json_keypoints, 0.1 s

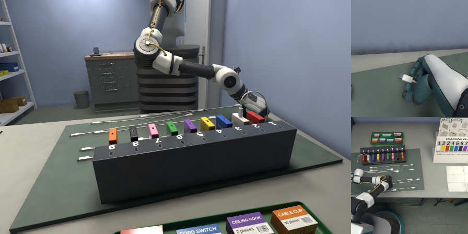R 381 -403 9, 11 39 -91, 96 -28 0, 11, tips 17 28 106, 18 66 108, 7 44 74, -10 40 66, -22 39 60. Base. Camera 157 -1219 347, -12 91 -39, 99 12 -2
{"arm": {"points": [367.5, -449.7, 118.3, 366.1, -398.4, 8.6, 396.1, -407.1, 8.7], "thumb": [17.4, 28.5, 106.5], "index": [17.6, 65.8, 107.8], "middle": [6.6, 43.7, 74.1], "ring": [-10.1, 40.3, 66.2], "little": [-21.5, 38.7, 60.0]}, "base": [0.0, 0.0, 0.000]}

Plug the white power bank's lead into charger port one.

{"arm": {"points": [367.0, -449.8, 117.9, 366.3, -398.8, 8.3, 394.8, -407.0, 8.3], "thumb": [17.4, 30.5, 105.4], "index": [17.6, 63.8, 106.8], "middle": [6.6, 43.7, 74.2], "little": [-21.1, 38.7, 60.7]}, "base": [0.0, 0.1, 0.001]}
